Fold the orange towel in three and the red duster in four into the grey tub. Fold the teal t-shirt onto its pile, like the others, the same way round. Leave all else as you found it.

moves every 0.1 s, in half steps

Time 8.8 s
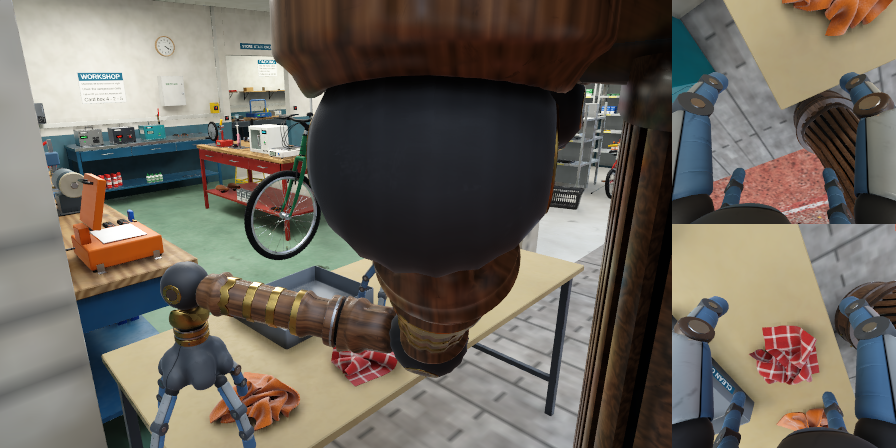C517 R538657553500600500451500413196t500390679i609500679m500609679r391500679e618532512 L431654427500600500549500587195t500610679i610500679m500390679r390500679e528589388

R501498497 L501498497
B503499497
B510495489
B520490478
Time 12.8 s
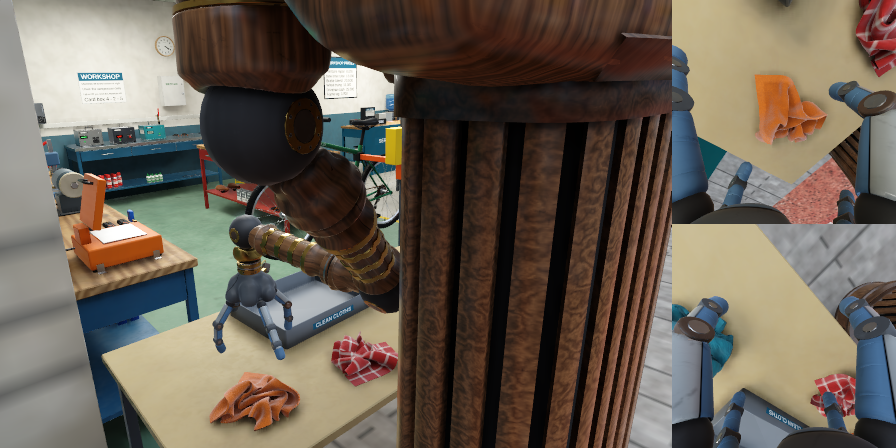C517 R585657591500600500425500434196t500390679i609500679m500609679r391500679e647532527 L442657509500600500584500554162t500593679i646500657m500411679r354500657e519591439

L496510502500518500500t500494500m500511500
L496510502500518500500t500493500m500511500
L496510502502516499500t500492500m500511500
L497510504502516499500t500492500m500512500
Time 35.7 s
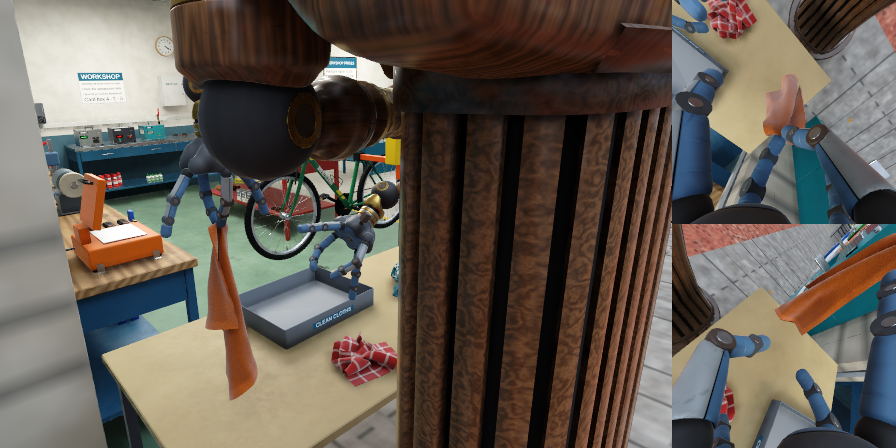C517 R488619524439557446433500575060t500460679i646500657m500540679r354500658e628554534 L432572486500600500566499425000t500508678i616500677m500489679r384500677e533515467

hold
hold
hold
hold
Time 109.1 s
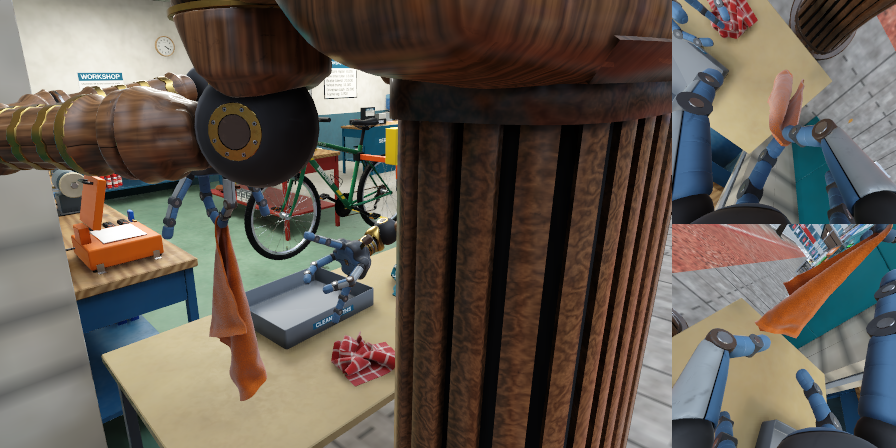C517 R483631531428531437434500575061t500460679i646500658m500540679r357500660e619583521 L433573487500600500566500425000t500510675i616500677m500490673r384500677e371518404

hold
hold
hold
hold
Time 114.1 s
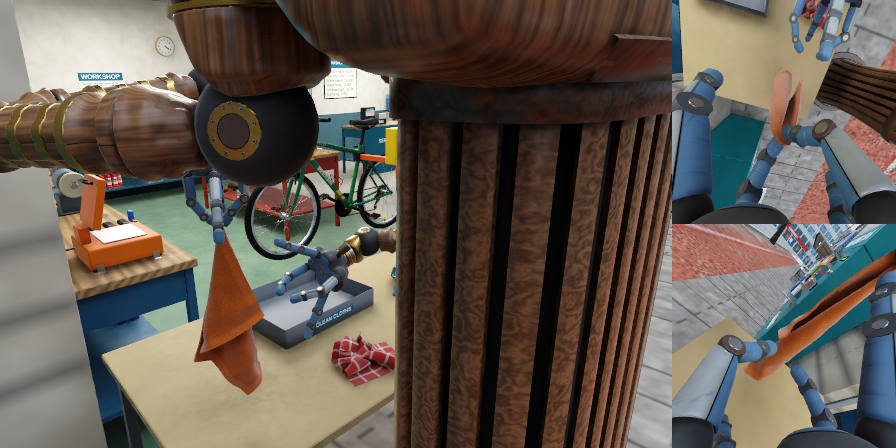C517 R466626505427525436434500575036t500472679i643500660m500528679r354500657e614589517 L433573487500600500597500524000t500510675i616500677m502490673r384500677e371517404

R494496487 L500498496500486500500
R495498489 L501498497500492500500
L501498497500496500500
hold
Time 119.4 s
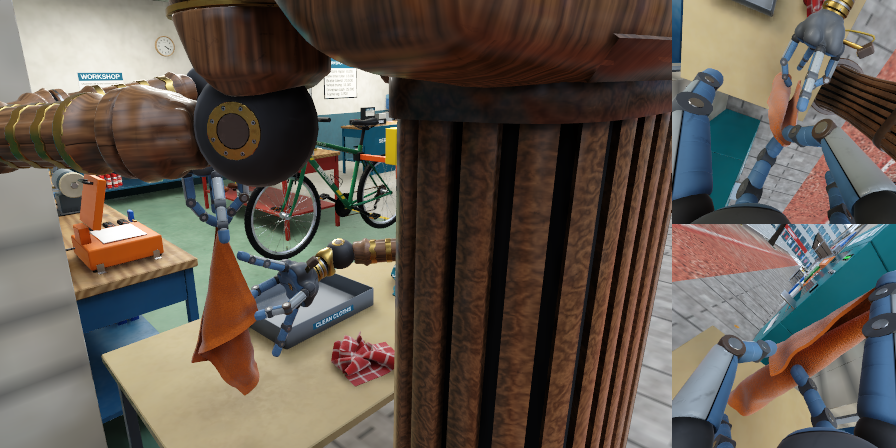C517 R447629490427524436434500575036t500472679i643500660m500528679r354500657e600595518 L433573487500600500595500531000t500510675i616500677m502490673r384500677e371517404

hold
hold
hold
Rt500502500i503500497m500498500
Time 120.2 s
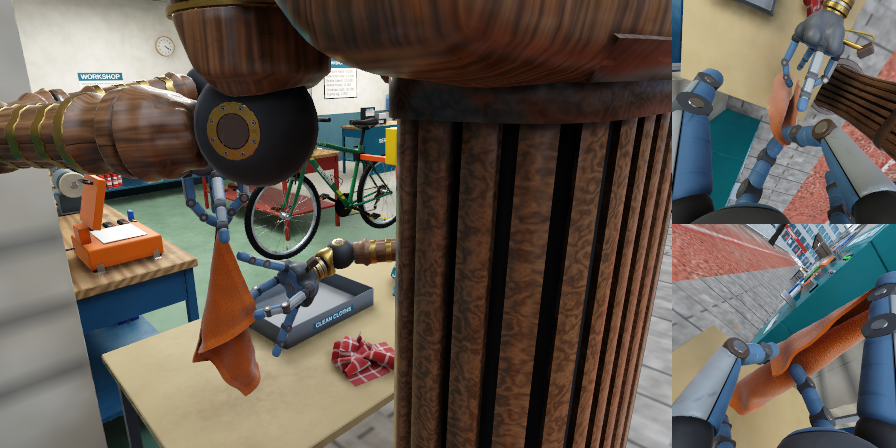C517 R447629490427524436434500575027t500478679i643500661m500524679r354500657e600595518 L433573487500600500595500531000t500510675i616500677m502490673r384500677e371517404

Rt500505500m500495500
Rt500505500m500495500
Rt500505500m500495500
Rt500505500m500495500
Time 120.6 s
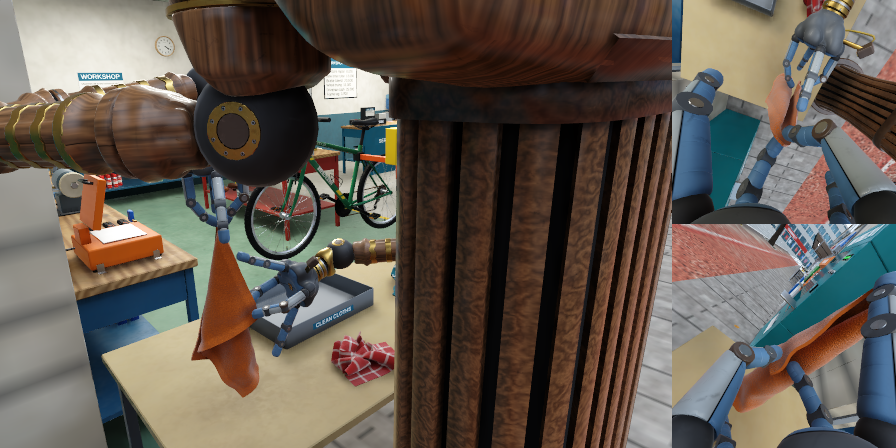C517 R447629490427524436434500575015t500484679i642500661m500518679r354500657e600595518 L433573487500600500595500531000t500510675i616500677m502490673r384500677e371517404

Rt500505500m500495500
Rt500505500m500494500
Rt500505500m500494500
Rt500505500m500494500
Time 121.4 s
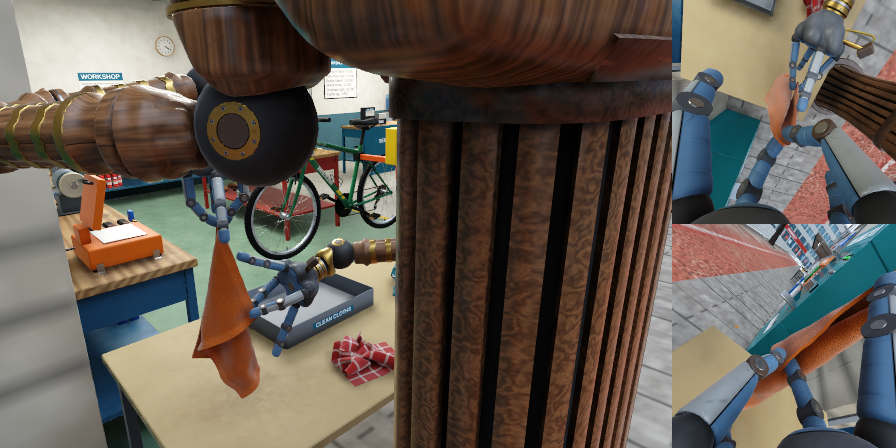C517 R447629490427524436434500575001t500491683i642500661m500511684r354500657e600595518 L433573487500600500595500531000t500510675i616500677m502490673r384500677e371517404

Rt500534478i497500502m500452466r507500506
Rt500539473i494500505m500446458r509500508
Ri493500505m500446459r508500507
Ri495500504r508500506
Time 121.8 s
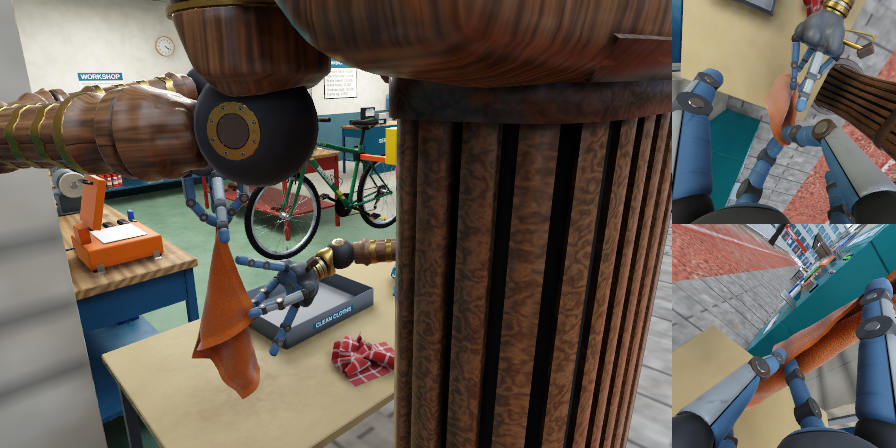C517 R447629490427524436434500575000t500492683i635500667m500510684r362500664e600595518 L433573487500600500595500531000t500510675i616500677m502490673r384500677e371517404

Ri496500503r508500506
Ri494500504
Ri497500502r502500501
hold
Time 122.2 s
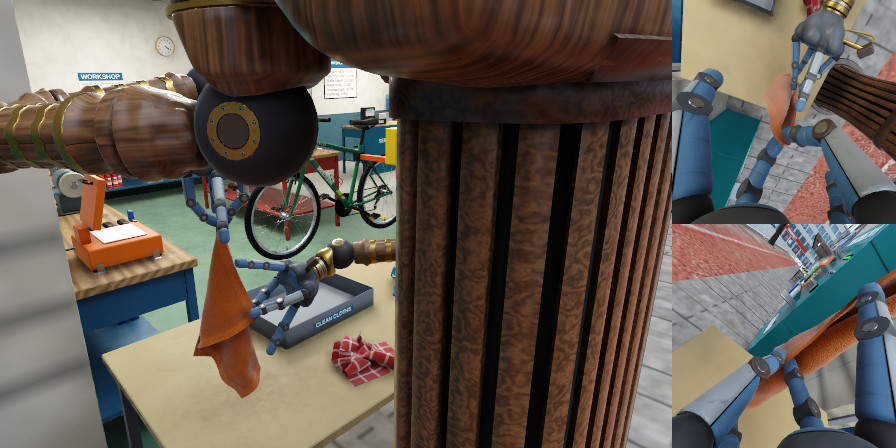C517 R447629490427524436434500575000t500491683i629500671m500509683r370500671e600595518 L433573487500600500595500531000t500510675i616500677m502490673r384500677e371517404

Ri499500501
Rr503500502
Rr505500503
Ri501500500
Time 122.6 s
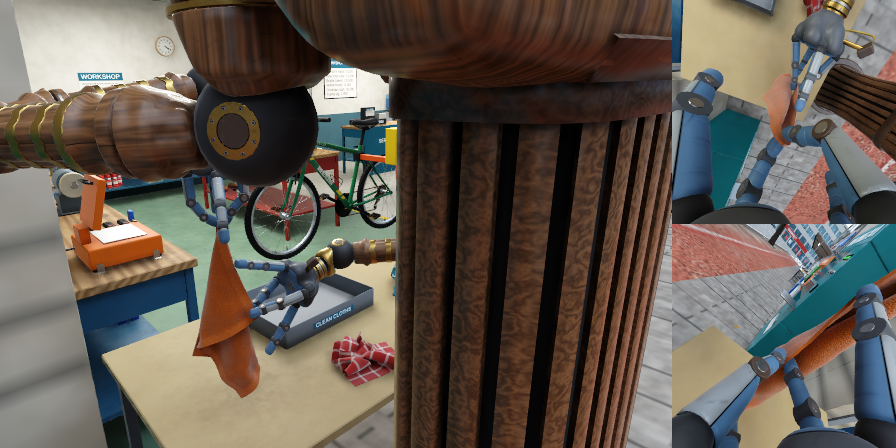C517 R447629490427524436434500575000t500491683i628500672m500509683r374500673e600595518 L433573487500600500595500531000t500510675i616500677m502490673r384500677e371517404

Rr502500501
Rr502500501
hold
Rr502500501
Rr502500501
hold
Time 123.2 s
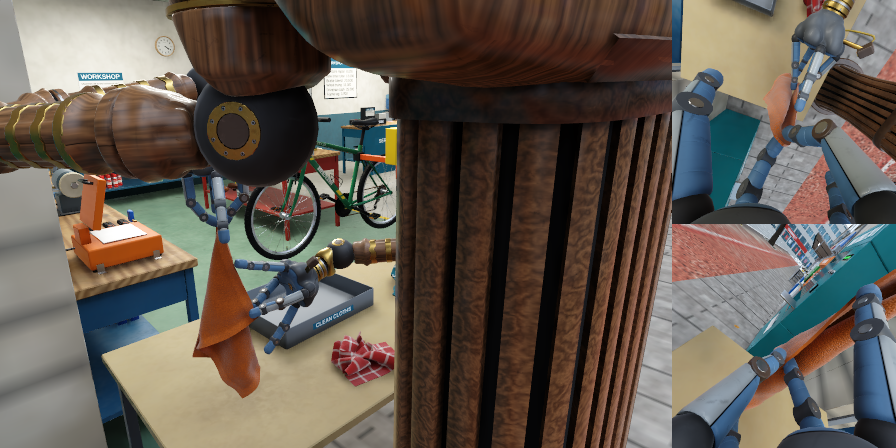C517 R447629490427524436434500575000t500491683i628500672m500509683r378500675e600595518 L433573487500600500595500531000t500510675i616500677m502490673r384500677e371517404

Rr502500501
hold
hold
R506494499505498497500r501500500 L500500491
R514490502510496493500 L497500486500498500500
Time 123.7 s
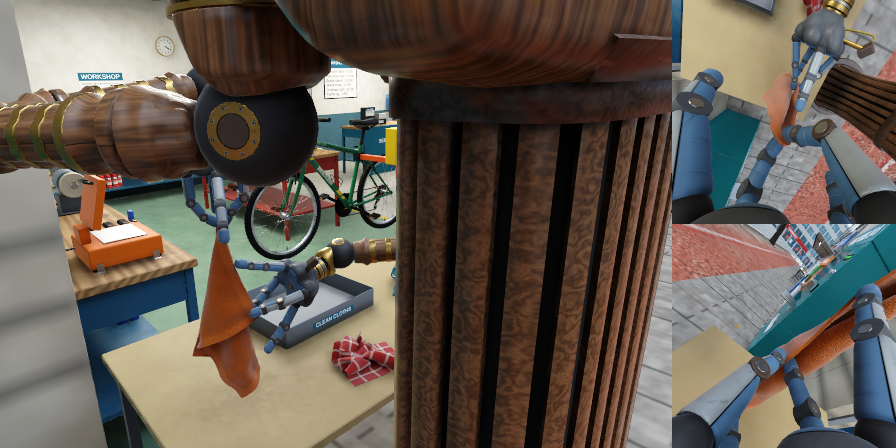C517 R447629490428525436434499575000t500491683i628500672m500509683r379500675e600594519 L432573486500600500595500531000t500510675i616500677m502490673r384500677e371517403

R520484504513496491500r502500500e504452549 L497500481500496500500
R524480504517494489500r503500501 L500500478500496500500
R524478504518492487500r504500502 L499502476500496500500
R524478504518492487500 L497502475500496500500
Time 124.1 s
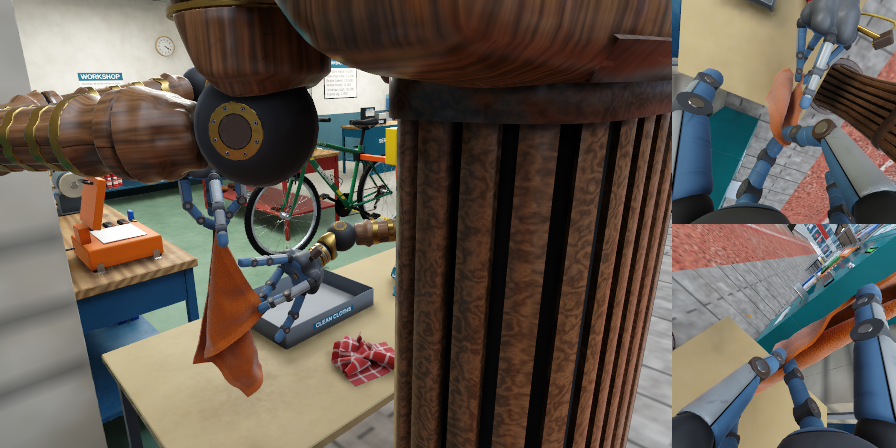C517 R452625492433539437430497571000t500491683i628500672m500509683r383500676e602581531 L432573482500600500594500534000t500510675i616500677m502490673r384500677e370518400

R523478502519492489500 L496502473500496500500
R523478502519492489500 L498502474
R521478501517492489500 L498504474500496500500
R521478501516492488500 L497504475e495500480
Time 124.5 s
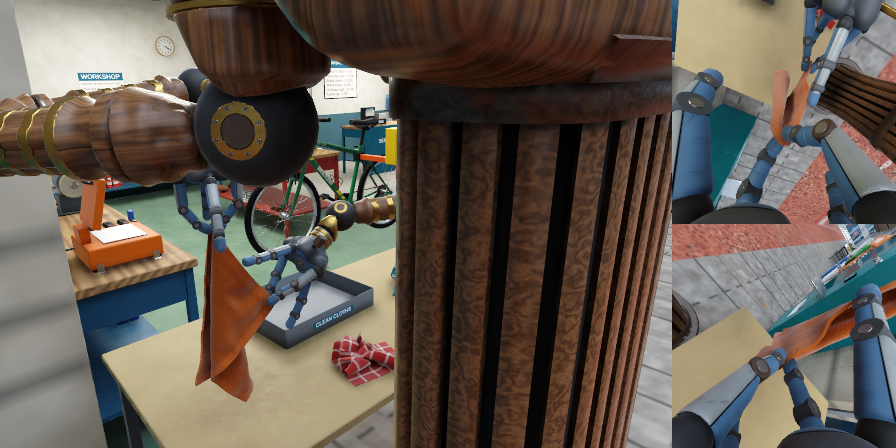C517 R457621493441553439426493567000t500492683i628500672m500509683r384500677e602567541 L431574477500600500593500537000t500510675i616500677m502490673r384500677e369519395

R521476501518492487500e480426545 L497504477500496500500
R521474501519492489500 L498504474
R520476499519492489500 L498504474500496500500
R518476496518492487500 L498508474500496500500
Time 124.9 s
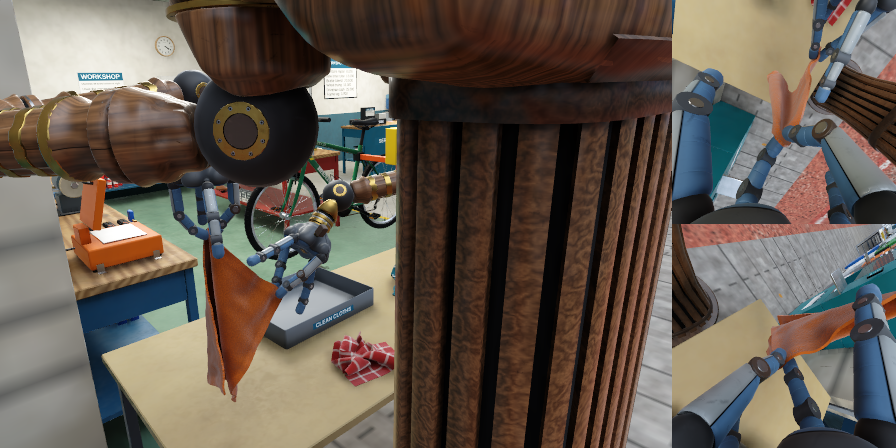C517 R462617494450567445421492561000t500492682i628500672m500509683r384500677e599551550 L430576472500600500592500539000t500510675i616500677m502490673r384500677e368519390

R516472497518492487500 L497506475500496500500
R514472497519492489500 L497506475500496500500
R513472496519492489500 L497508475500496500500
R513472496518492487500e458430523 L497508475500496500500
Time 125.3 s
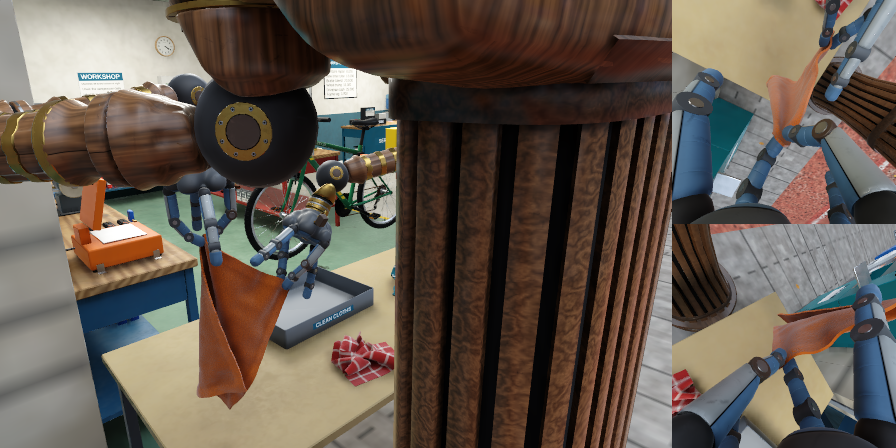C517 R466611494460578453417491555000t500492682i628500672m500509683r384500677e592536556 L429577467500600500591500542000t500510675i616500677m502490673r384500677e367521385

R512470492518492487500e452428521 L499508476
R509470491518492487500 L499508476500496500500
R506470490519492489500 L497508477
R505468488519492489500 L497508475500496500500
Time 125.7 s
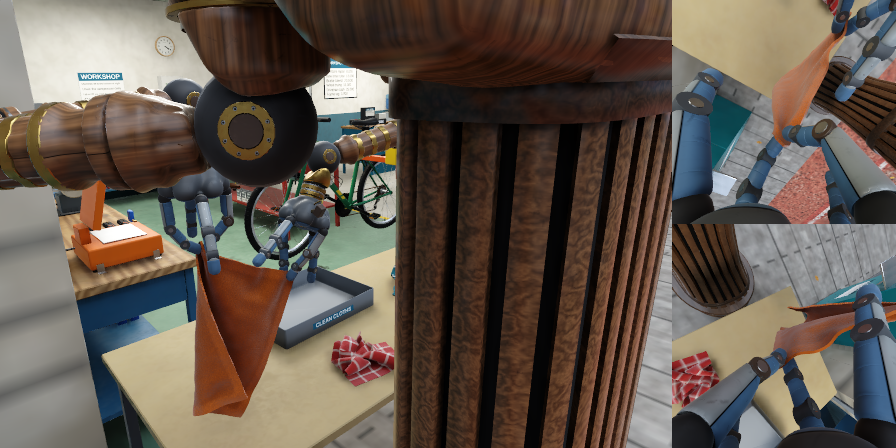C517 R468605493470588462413492549000t500492682i628500672m500509683r384500677e582520560 L429580462500600500590500544000t500510675i616500677m502490673r384500677e367522380

R505468487518492487500 L498510474500496500500
R505470487518492487500 L499510476500496500500
R505468487519494489500 L497510477500496500500
R505468488519494489500 L499512476500496500500
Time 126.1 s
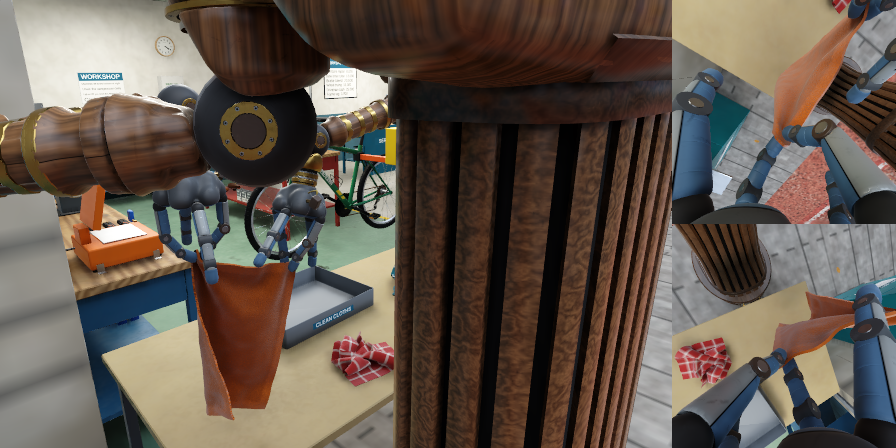C517 R469599491481595474410493543000t500492682i628500672m500509683r384500677e570507561 L428582457500600501588500547000t500510675i616500677m502490673r384500677e366524374

R505470487518492487500e435440494 L499512476500496500500
R503470483518492487500e430440490 L497512477498496501500
R497470481518492487500e426444485 L499512476
R496470482519492489500e427452482 L499512476500496500500
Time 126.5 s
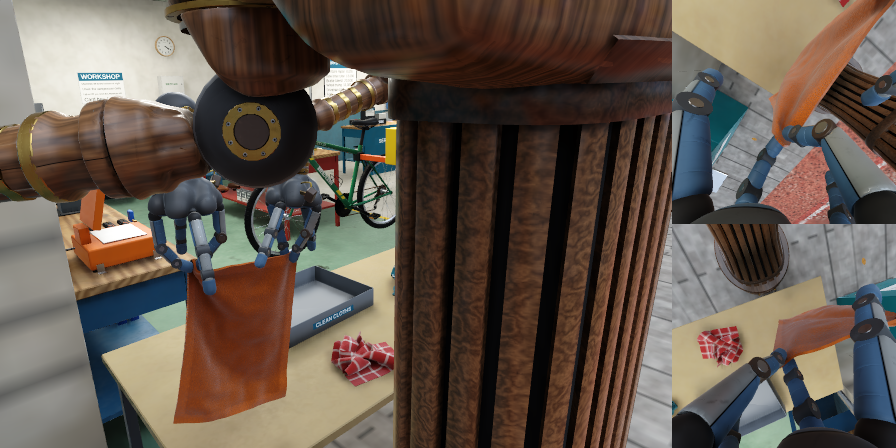C517 R470592488491599487407497537000t500492682i628500672m500509683r384500677e555494559 L427585452500600500587500549000t500510675i616500677m502490673r384500677e366527369

R496470482517492489500e432458480 L498510479
R497476481514494488500 L499510480500498500500
R497482486512496492500 L501508484500498500500
R499486489508496494500 L502506490500498500500
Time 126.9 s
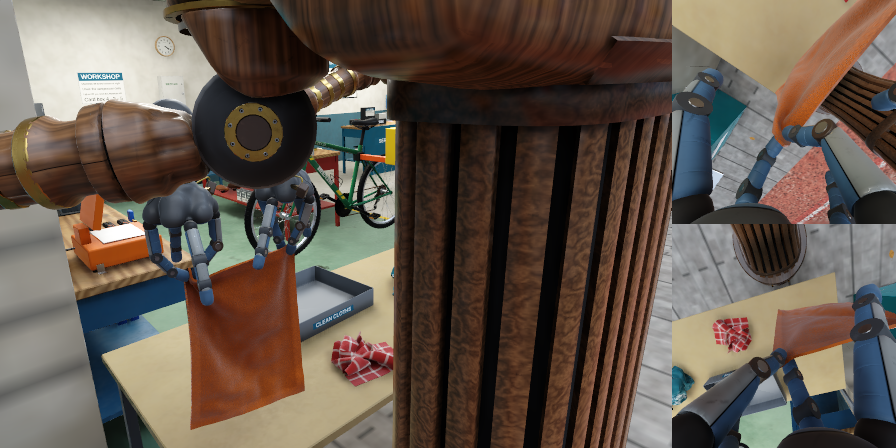C517 R468587485499600498406500533000t500492682i628500672m500509683r384500677e542485554 L426588448500600500586500551000t500510675i616500677m502490673r384500677e367529364

R502492495
hold
L504498500
hold
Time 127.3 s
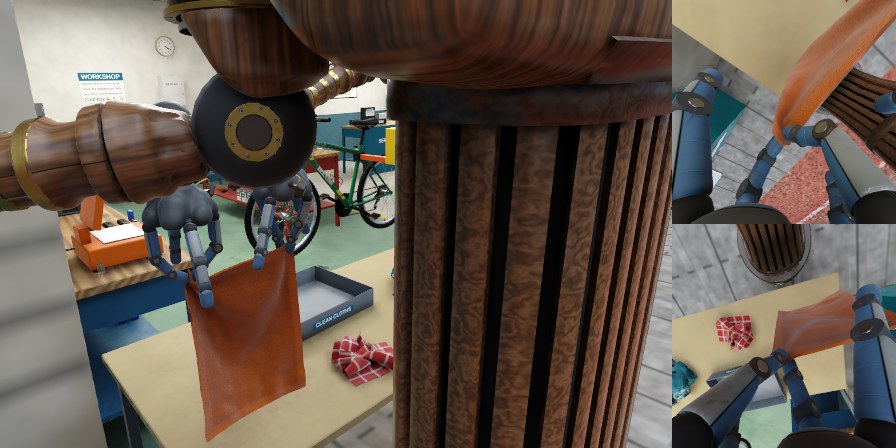C517 R468586485501600500405501532000t500492682i628500672m500509683r384500677e539484553 L426588448500600500586500552000t500510675i616500677m502490673r384500677e367529363

hold
hold
hold
hold
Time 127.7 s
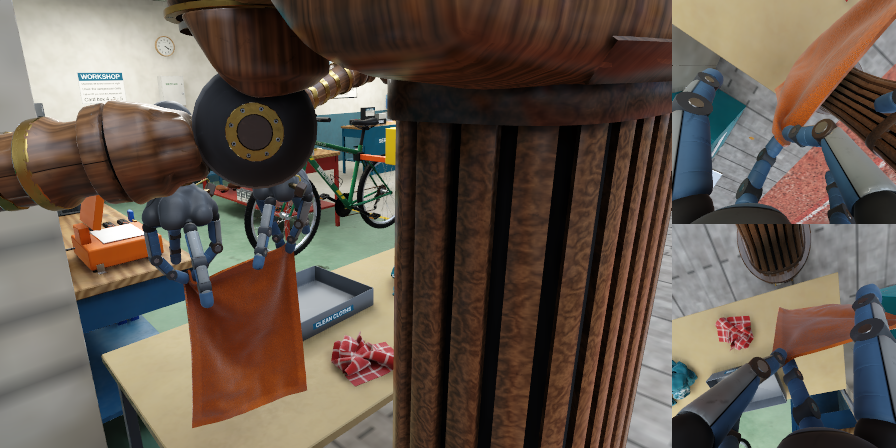C517 R468586484501600500405501532000t500492682i628500672m500509683r384500677e539484553 L426588447500600500586500552000t500510675i616500677m502490673r384500677e367529363

hold
R505500502 L505498502
hold
hold
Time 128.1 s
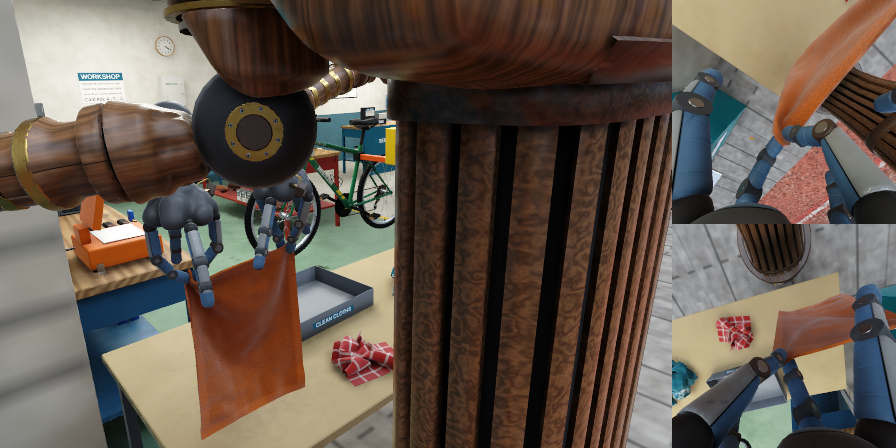C517 R468586485501600500405501532000t500492682i628500672m500509683r384500677e540484553 L426588448500600500586500552000t500510675i616500677m502490673r384500677e367529363

R504498500
hold
hold
hold
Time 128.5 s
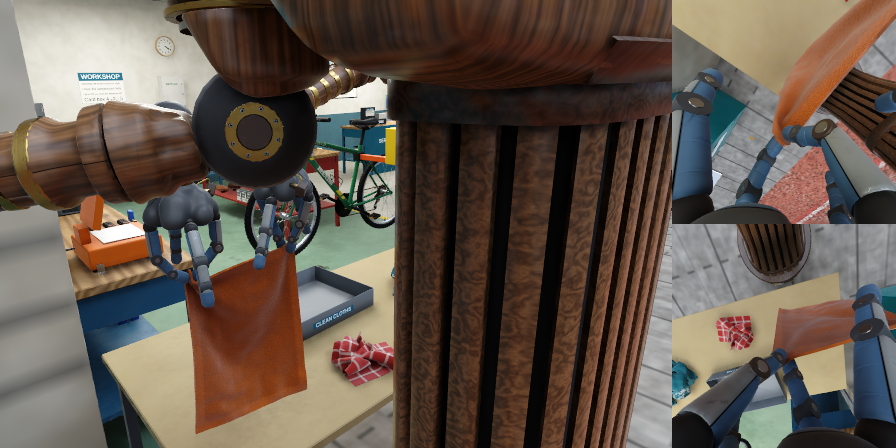C517 R469586485500600500405501532000t500492682i628500672m500509683r384500677e540484554 L426588448500600500586500552000t500510675i616500677m502490673r384500677e367529363

hold
hold
hold
hold
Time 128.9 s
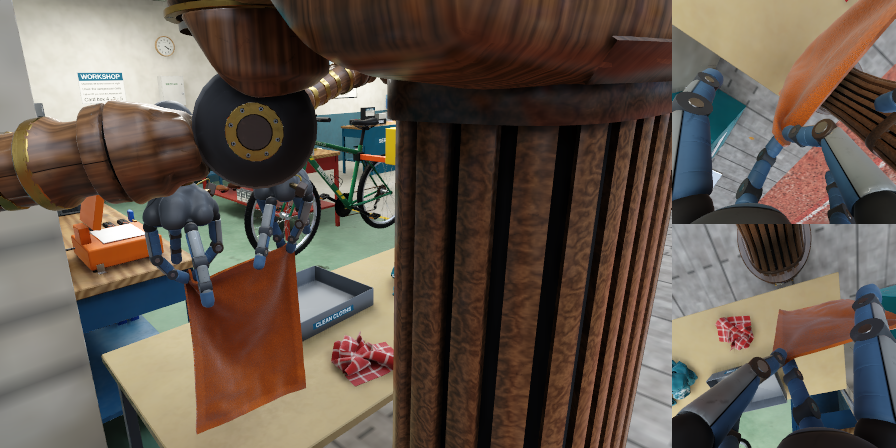C517 R469586485501600500405501532000t500492682i628500672m500509683r384500677e540484554 L426588448500600500586500552000t500510675i616500677m502490673r384500677e367529363

hold
hold
hold
hold
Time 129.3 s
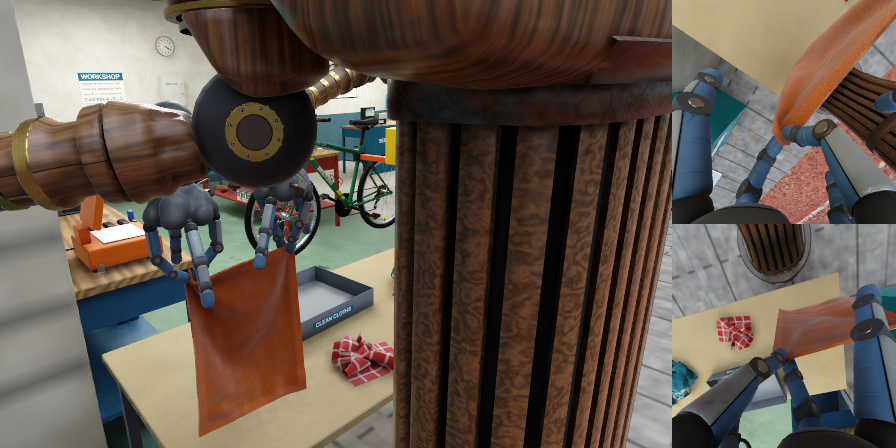C517 R469586485501600500405501532000t500492682i628500672m500509683r384500677e540484554 L426588448500600500586500552000t500510675i616500677m502490673r384500677e367529363

hold
hold
hold
hold
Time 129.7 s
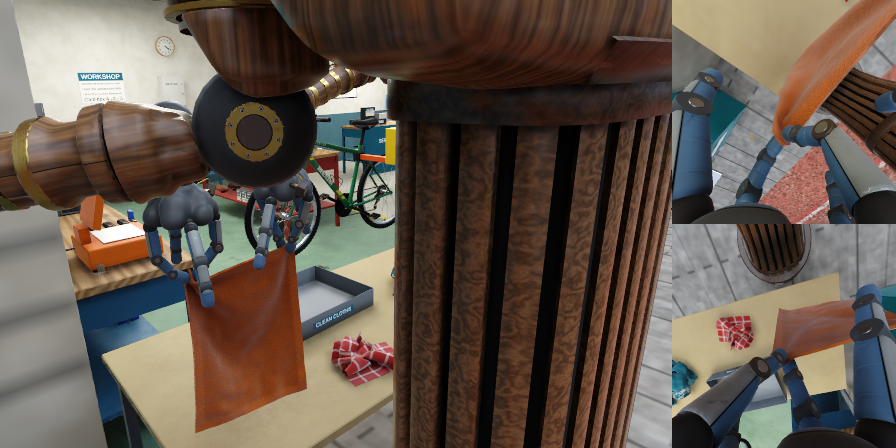C517 R469586485501600500405501532000t500492682i628500672m500509683r384500677e540484554 L426588448500600500586500552000t500510675i616500677m502490673r384500677e367529363

hold
hold
hold
hold
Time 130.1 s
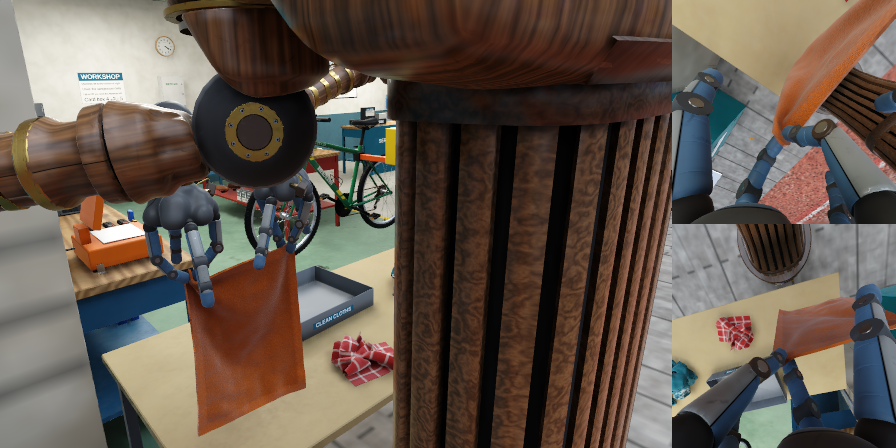C517 R469586485501600500405501532000t500492682i628500672m500509683r384500677e540484554 L426588448500600500586500552000t500510675i616500677m502490673r384500677e367529363

hold
hold
hold
hold
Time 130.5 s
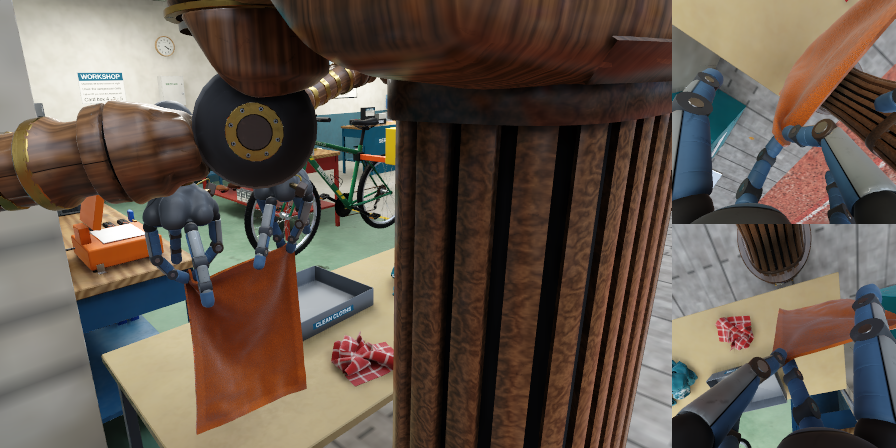C517 R469586485501600500405501532000t500492682i628500672m500509683r384500677e540484554 L426588448500600500586500552000t500510675i616500677m502490673r384500677e367529363

hold
R508508494 L508508494
R514520488501500502500 L514520488
R519532484 L519532484
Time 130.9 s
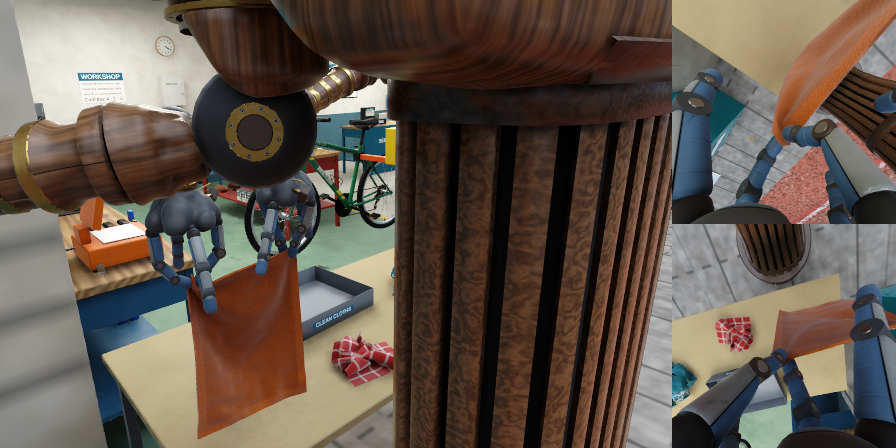C517 R470590483500600500405500532000t500492682i628500672m500509683r384500677e540486554 L428592446500600500586500552000t500510675i616500677m502490673r384500677e367531363

R521540483e487520502 L520540481
R519544484 L516542483
R515544486 L514544487500498500500e505520491
R511548490 L513548489e505522493
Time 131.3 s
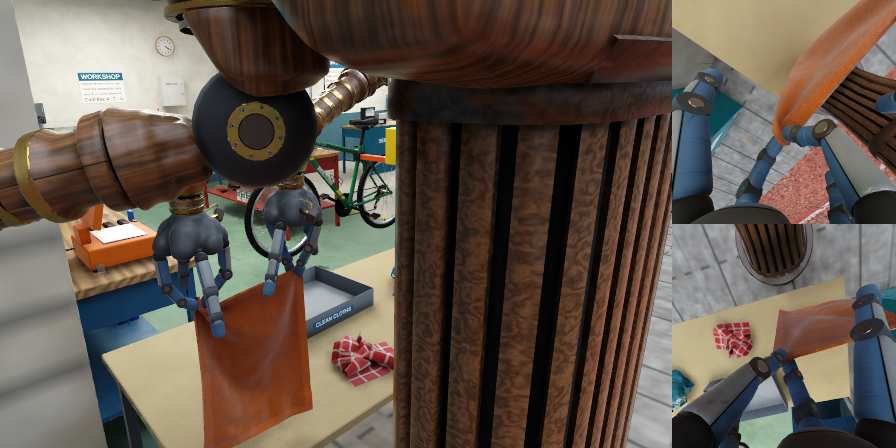C517 R473600480500600500405500532000t500492682i628500672m500509683r384500677e536491554 L431602443500600500585500552000t500510675i616500677m502490673r384500677e368536361

R508548494 L509548491
R504546500 L504544498
R498540505 L498538505
R488534517e493520499 L486534518
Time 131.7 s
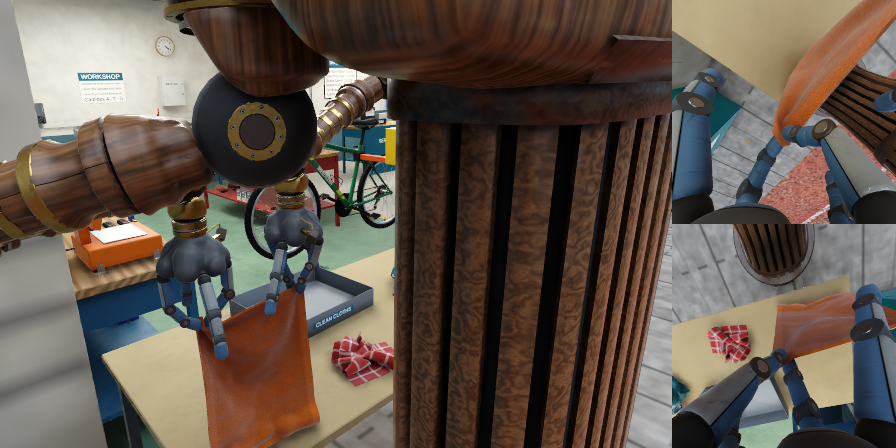C517 R473610481500600500405500532000t500492682i628500672m500509683r384500677e534499555 L431612443500600500585500552000t500510675i616500677m502490673r384500677e370542359

R478528528 L476530528
R475526535 L474526533
R473528536 L472526534
R474528533 L474528533e502508517
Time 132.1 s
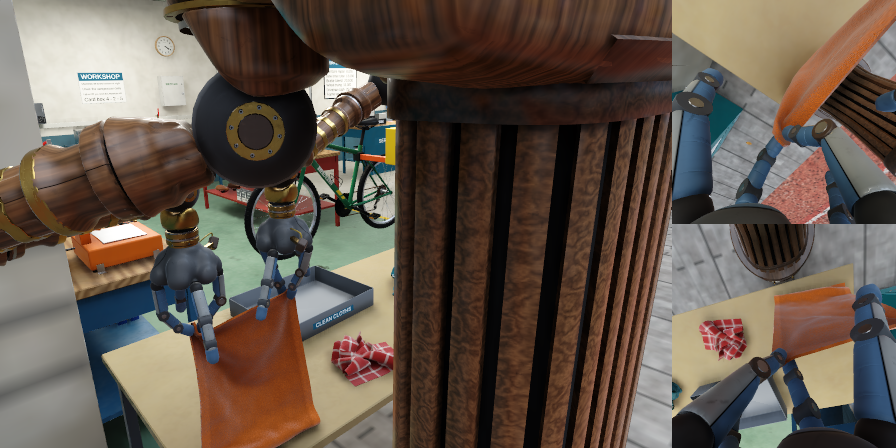C517 R466616488500600500405500532000t500492682i628500672m500509683r384500677e534503555 L424618451501600500585500553000t500510675i616500677m502490673r384500677e370545361

R477530529 L477530529e502506517
R479530526 L477530527e502508517
R479530526 L479530526
R478532528e493518499 L479530526
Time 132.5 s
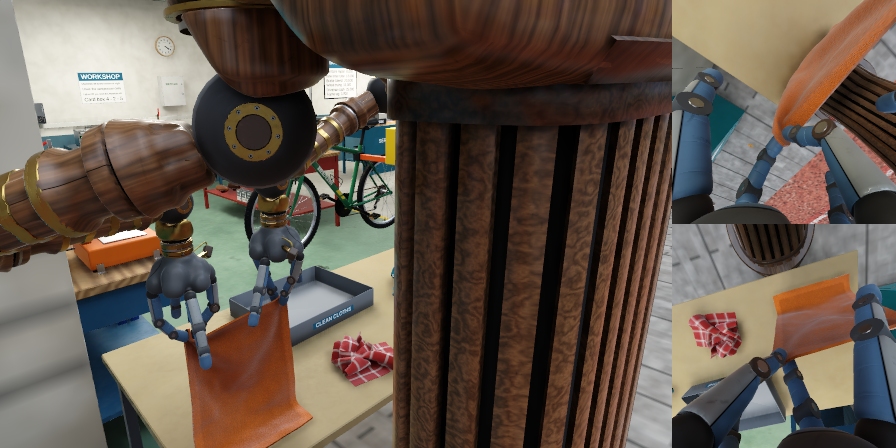C517 R461624495500600500405500532000t500492682i628500672m500509683r384500677e533508555 L418626457500600500585500553000t500510675i616500677m502490673r384500677e371547365

R478532528 L477532527
R478530528 L477532527
R478532528 L477532527
R479532526 L477532527
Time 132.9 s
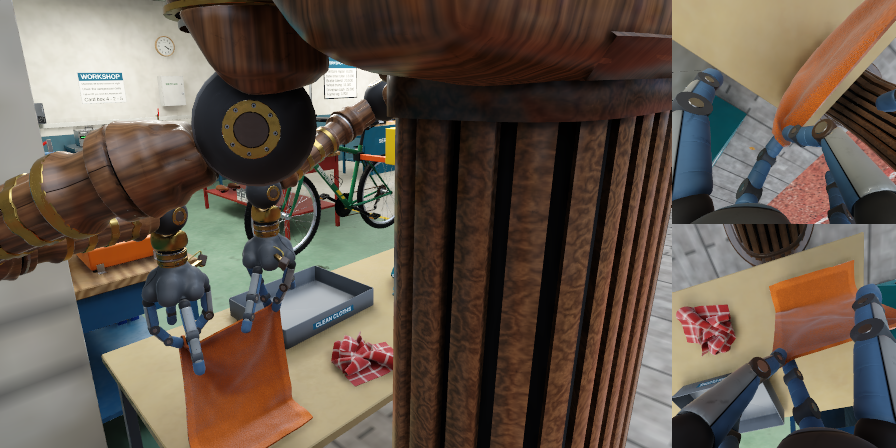C517 R455631501500600500405500532000t500492682i628500672m500509683r384500677e531512555 L413633464501600500585500552000t500510675i616500677m502490673r384500677e372550368

R479532526 L477532527
R477532527e487520495 L477530527e503508523
R480532528 L479530526e502506526
R480530528 L479532526
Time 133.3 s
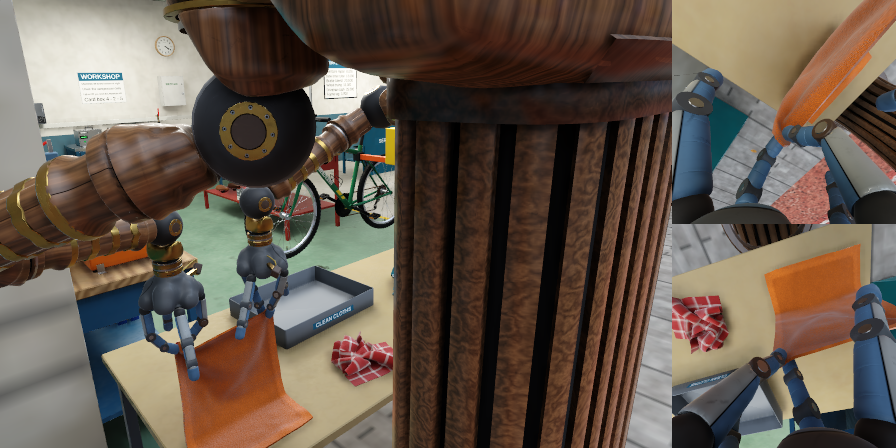C517 R450639507500600500405500532000t500492682i628500672m500509683r384500677e529517554 L407641470500600500585500552000t500510675i616500677m502490673r384500677e373552372

R479532526 L477532527
R479532526 L477532527
R478532528 L479532526
R478532528 L479532526
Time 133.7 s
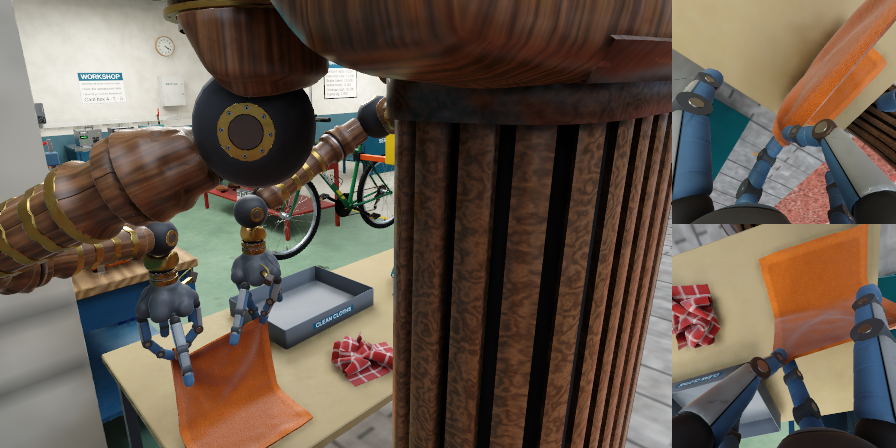C517 R444646514500600500405500532000t500492682i628500672m500509683r384500677e527523553 L402649476501600500585500553000t500510675i616500677m502490673r384500677e374556377

R479532526e482524491 L479532526e507508528
R479532526e481522489 L479532526
R479532526 L477532527
R479534526 L479532526
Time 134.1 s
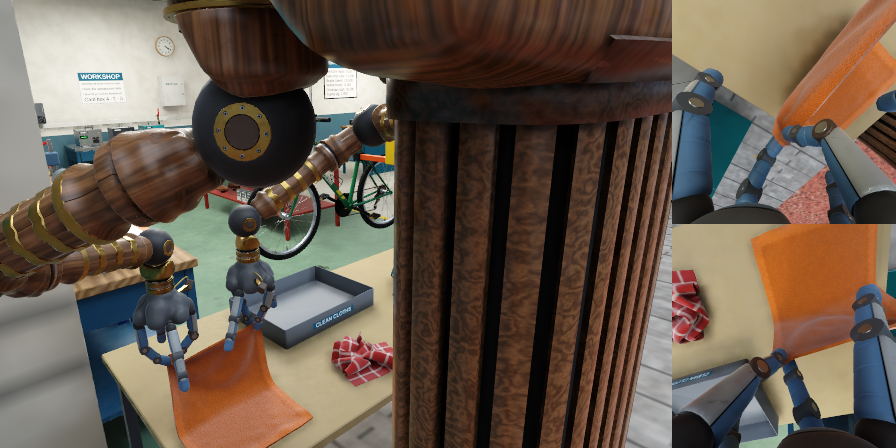C517 R439654520500600500405500532000t500492682i628500672m500509683r384500677e523529551 L396656482501600500585500553000t500510675i616500677m502490673r384500677e376558383

R479532526 L478532524
R479532526 L477532527
R478532528 L477532527e511510537
R480532528 L479532526
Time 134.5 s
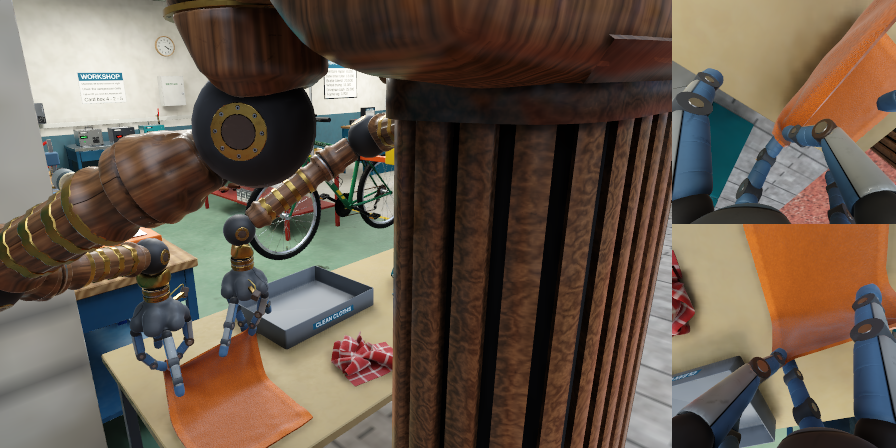C517 R433662526500600499405500532000t500492682i628500672m500509683r384500677e520535548 L391664488501600500585500552000t500510675i616500677m502490673r384500677e378561389

R480532528e478526482 L479530526
R479532526 L477530525
R477530527 L477532525
R477532527 L479532526
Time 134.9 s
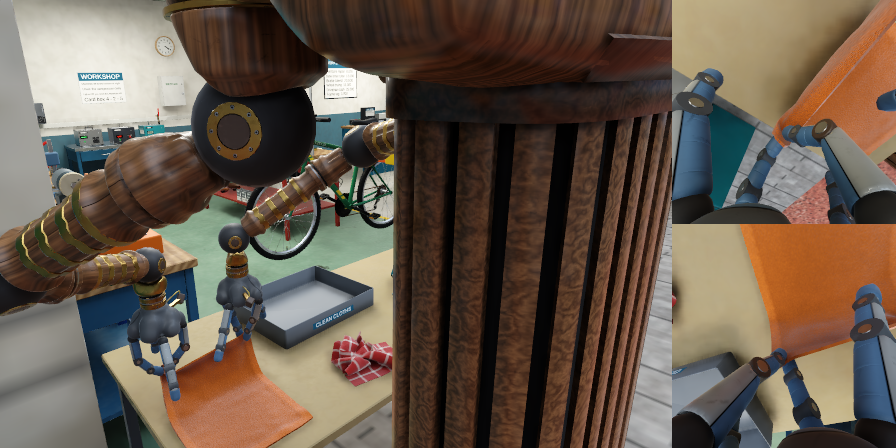C517 R428669532500600499405500532000t500492682i628500672m500509683r384500677e516541544 L386672494501600499585500553000t500510675i616500677m502490673r384500677e381564395

R478532528 L477532527
R479530526 L477530527e519510544
R479530526 L478530524e520508546
R481528525 L478528524
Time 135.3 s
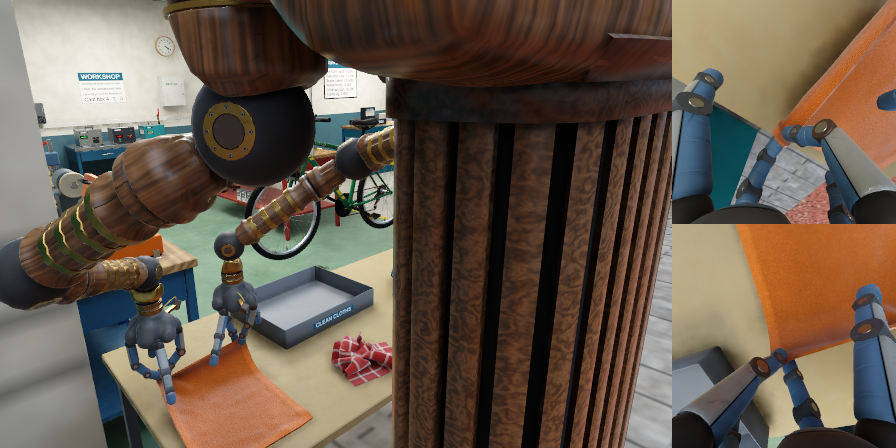C517 R423677538500600499405500532000t500492682i628500672m500509683r384500677e512548539 L380679500501600500585500553000t500510675i616500677m502490673r384500677e385566403

R482524522 L482524522
R488518517 L486518516
R492510511 L492512511
R498504505 L497504504
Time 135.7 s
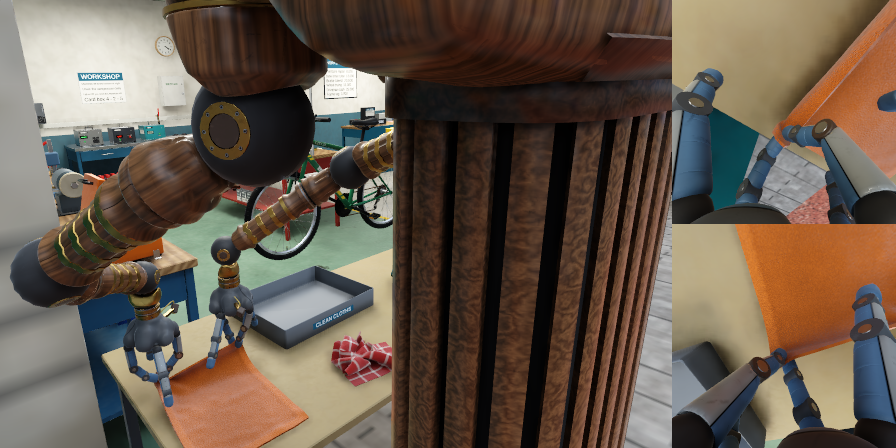C517 R419681542500600499405500532000t500492682i628500672m500509683r384500677e508553535 L377683504501600500585500552000t500510675i616500677m502490673r384500677e389568409

hold
hold
hold
hold
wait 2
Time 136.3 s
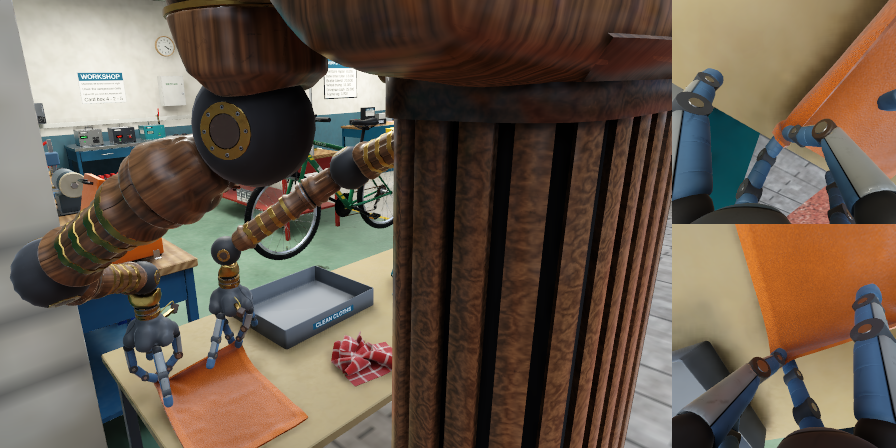C517 R419681542500600500405500532000t500492682i628500672m500509683r384500677e508553534 L377683504500600500585500553000t500510675i616500677m502490673r384500677e389568409

R508492494 L506492495
R514486487e501488506 L512486488
R517482480 L515480481
R521480474 L519478480500502500500
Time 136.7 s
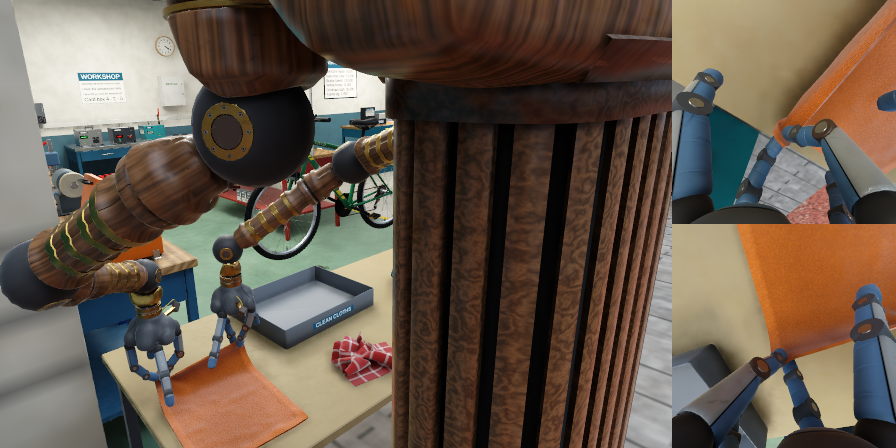C517 R422678539500600500405500532000t500492682i628500672m500509683r384500677e510550537 L379680501500600500585500552000t500510675i616500677m502490673r384500677e387568406

R523482473 L518480478e489492487
R524486472500500500500 L520484477e491492487
R524488472 L522488476e493498486
R523490471 L523492473498500501500
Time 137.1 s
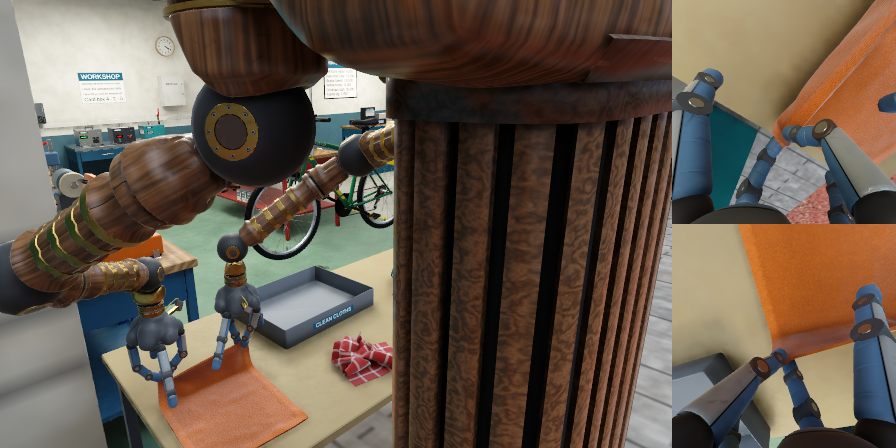C517 R427675533499600501405499532000t500492682i628500672m500509683r384500677e513546541 L383678496500600500586500552000t500510675i616500677m502490673r384500677e384566400

R525492470 L522492472
R527492469 L524492472
R525494470e504492505 L524494472
R524496472 L523496473
